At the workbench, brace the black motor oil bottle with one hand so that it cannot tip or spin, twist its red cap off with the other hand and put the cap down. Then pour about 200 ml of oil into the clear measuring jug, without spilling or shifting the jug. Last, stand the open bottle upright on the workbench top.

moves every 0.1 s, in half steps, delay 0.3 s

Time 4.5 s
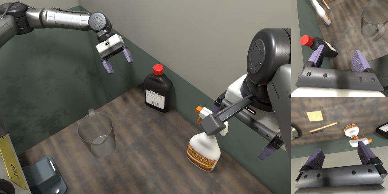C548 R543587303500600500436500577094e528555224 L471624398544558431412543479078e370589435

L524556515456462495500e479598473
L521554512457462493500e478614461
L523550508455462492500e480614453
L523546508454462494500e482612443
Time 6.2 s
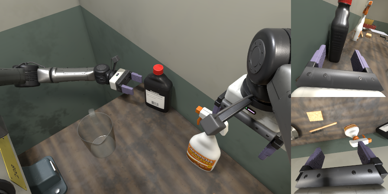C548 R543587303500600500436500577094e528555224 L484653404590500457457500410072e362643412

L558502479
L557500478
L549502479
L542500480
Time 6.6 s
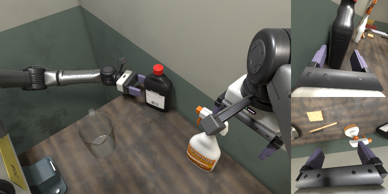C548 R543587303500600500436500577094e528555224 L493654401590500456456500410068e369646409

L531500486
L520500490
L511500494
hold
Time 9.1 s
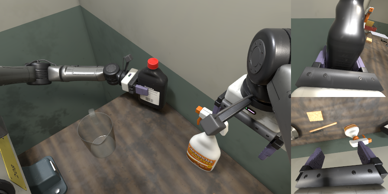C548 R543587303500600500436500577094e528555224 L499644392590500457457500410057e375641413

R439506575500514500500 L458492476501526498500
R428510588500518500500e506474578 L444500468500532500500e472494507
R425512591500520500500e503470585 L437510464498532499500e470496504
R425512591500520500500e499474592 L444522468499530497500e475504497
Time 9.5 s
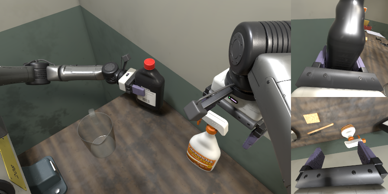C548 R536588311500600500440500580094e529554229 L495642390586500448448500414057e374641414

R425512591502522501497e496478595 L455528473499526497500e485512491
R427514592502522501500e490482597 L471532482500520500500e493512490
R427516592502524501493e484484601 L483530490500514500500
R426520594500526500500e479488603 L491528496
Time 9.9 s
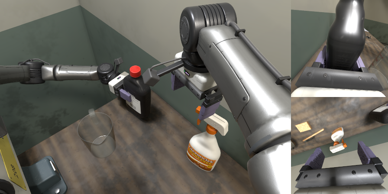C548 R520591330500600499453501588094e530548247 L483646383572500431431500428057e368640414

R427522592500526500489e474490605 L496522498
R428526590502528501500e468494602 L498516499
R428528590503530499494 L500508500
R428534588500534500500 L502502501
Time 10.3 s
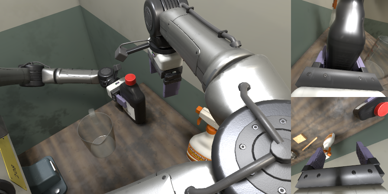C548 R505594349500600499470501595083e527545268 L479652381566500425425500434057e367643412

R430540584500538500494
R440546573502538501500
R450544561503536499497e460512567 L500502500
R467536542501528498500e469508547
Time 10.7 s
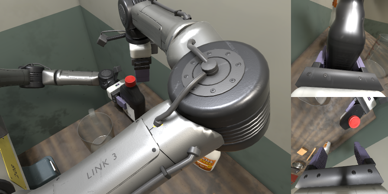C548 R489601368500600499493501600072e519545290 L479654381566499425425500434057e367644411

R482524525500520500500e483506527
R495512511
R499504502502504501500
hold
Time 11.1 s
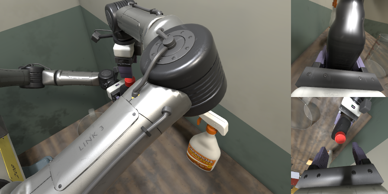C548 R480609379500600499516501599068e511547305 L479654381566499425425500434057e367644411

R501500498
R502502501
R500514500
R499530502500500500491
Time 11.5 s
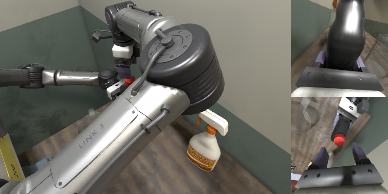C548 R480610380500600500519500598068e511548306 L479654381566499425425500434057e367644411

R497544501
R500548500500500500487
R501546498
R500540500
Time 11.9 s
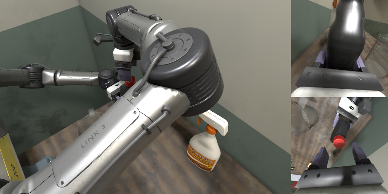C548 R479615380500600500519500598067e511550307 L479654381566499425425500434057e367644411

R500528500
R500518500
hold
R500504500
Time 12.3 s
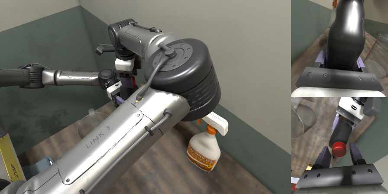C548 R479624380500600500519500598055e512555308 L479654381566499425425500434057e367644411

hold
R501500498500500500460
R501500498500500500460
R500500500500500500460
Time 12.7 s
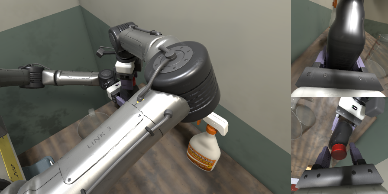C548 R479626380500600500519500598055e512556309 L479654381566499425425500434057e367644411

R500500500
R500500500500500500460
R500500500500500500460
R500500500500500500490
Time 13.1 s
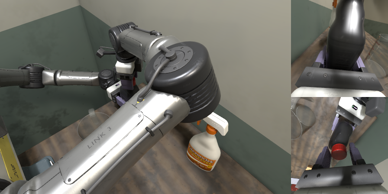C548 R479626380500600500519500598048e512557309 L479654381566499425425500434057e367644411

R500500500500500500490
R500500500500500500490
hold
hold
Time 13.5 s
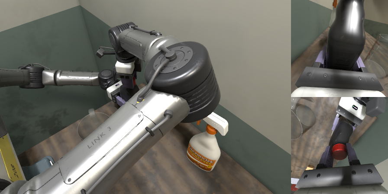C548 R479626380500600500519500598039e512557309 L479654381566498425425500434057e367644411

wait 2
R502500501500480500500e497496501
R502500501500456500500
R500498500500424500500
R500498500500398500500
R500498500500384500500e508518497
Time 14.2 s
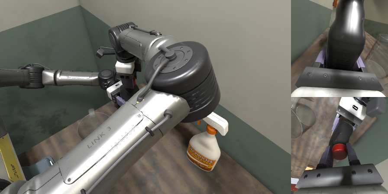C548 R479626380500600500515500599039e512556309 L479654381567499426426500433057e367644411

R500498500500384500500
R500498500500384500500
R500498500500384500500e504516500
R500498500498384499500
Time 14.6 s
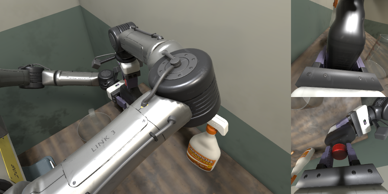C548 R479625380500600500451500587039e513560308 L479654381567498426426500433057e367644411

R500498500498384499500
R500498500498384499500e501512503
R502498501498384499500
R502498501498384499500
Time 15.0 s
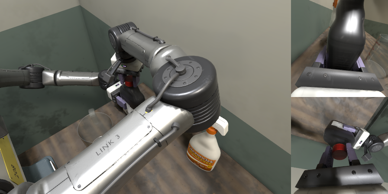C548 R479625380500600500402500522039e515563308 L479654381567498426425500433057e367645411

R500498500498384499500e502510501
R500498500498384499500
R500496500498384499500
R500496500498384499500e499506502
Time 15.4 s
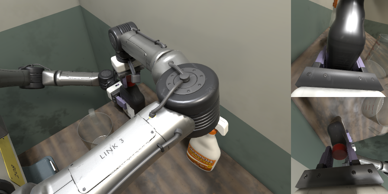C548 R479625380500600500418500442039e516567307 L479654381567498426425500433057e367645411

R500496500500384500500
R499494502501384498500
R499494502501384498500e498504504
R499494502498384499500
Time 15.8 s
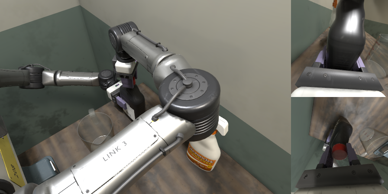C548 R479625380499600500489500401039e516569307 L479654381567498425425500433057e367644411

R502494501498384499500
R502494501500384500500e499502502
R502494501500388500500
R500492500501408498500
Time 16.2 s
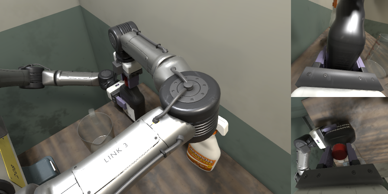C548 R479625380500600500566500425039e516571307 L479654381567498425425500433057e367644411

R500494500501432498500
R500498500500464500500
hold
R500502500500498500500
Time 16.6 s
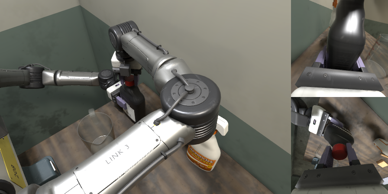C548 R479624380500600500600500493039e517572307 L479654381567499425425500433057e367644411

hold
hold
R502486496
R509472491
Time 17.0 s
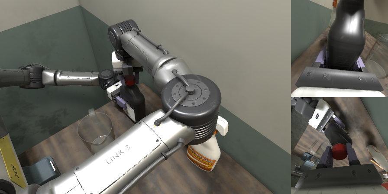C548 R480624380500600500600500509039e517573307 L479654381566499425425500434057e367644411

R530464472
R554472450498502499500e534478445
R566502434e544494428
R566538434e545520426
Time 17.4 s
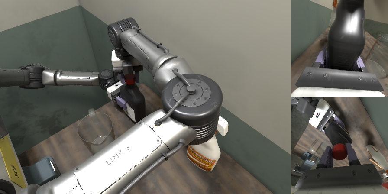C548 R480621380500600501600500509039e517572306 L479654381566499425425500434057e367644411

R561566440499502502500e538536432
R553580447
R544592457500502500500
R537596464
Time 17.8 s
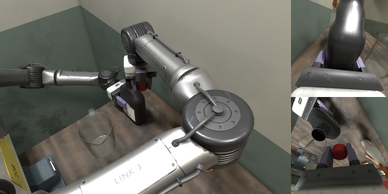C548 R492621368500600500600500508039e525571293 L479654381566499425425500434057e367644411

R529604471
R523604475500502500500e505552480
R517604482e499548493
R512602488 L501498498
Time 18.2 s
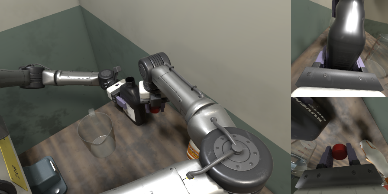C548 R502640358500600500600500507039e531582282 L479654381566499425425500434057e367645411

R508588493 L500490500
R504568495 L501476498
R503552497 L502456501
R502540501 L503448503
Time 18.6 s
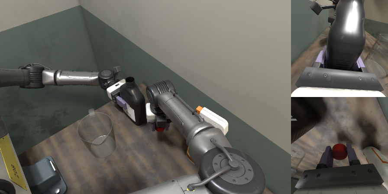C548 R506662354499600500600501506039e531593280 L479654381566499425425500434057e367644411

R502528501 L501454503
R500520500500500500516 L500466500
L501480498
hold
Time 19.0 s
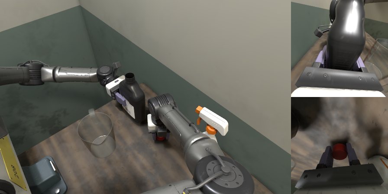C548 R506674353500600500600500506039e530600280 L479647381566500425425500434057e367641414

hold
hold
hold
hold
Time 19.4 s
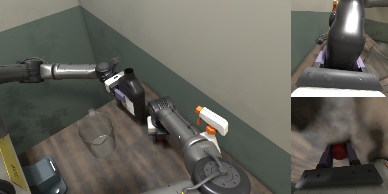C548 R506677353500600500600500506044e529601280 L479643381567500425425500433057e367639415

hold
R499484502500500500504 L499490502498502499500
R499466502500500500513 L497484501500506500500
R502442501 L494478499504512502500
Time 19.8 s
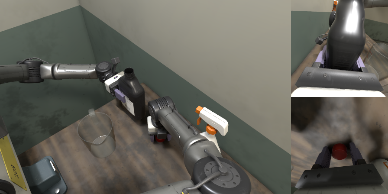C548 R506676353499600500600501506055e529601280 L479643381566500425425500434057e367640415

R502430501500500500521 L492476498506518505500
R502422501 L488474497514522509500
R502422501498500499512e508452493 L484474497519524511500
R502420501e506448496 L479474497521524512500
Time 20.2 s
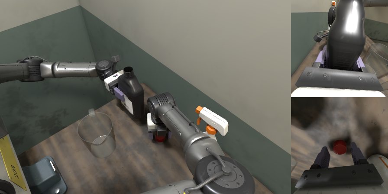C548 R506670353500600500600500506064e530598279 L478641381563502422422500437057e367638417

R499422502500500500507 L477472498521524512500
R500430500 L476472500524524511500
R500438500 L474472499524524511500
R501456503 L472474498524524509500
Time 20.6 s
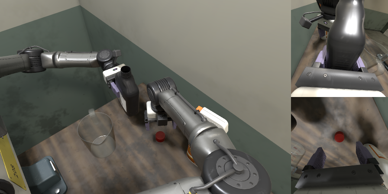C548 R506653353500600500600500506085e532588278 L475636380548516414413500451057e371628422

R501472503 L472474498523524506500
R500490500 L471474500523524506500
L470476499523524506500
L471480500524524505500
